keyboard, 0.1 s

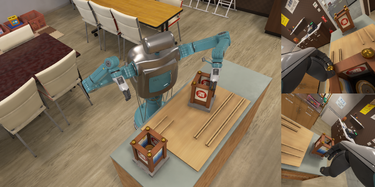R -181 946 883, 1 100 0, 42 0 -91, 35, tips 15 22 124, 24 72 125, 7 71 125. L 377 1047 1007, 0 100 -1, 18 1 98, 15, tips 17 -31 124, 25 -61 125, 5 -62 125. Base. Camera 2101, -7 73 68, 100 10 0

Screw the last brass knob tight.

L> x15 thumb -1 0 0
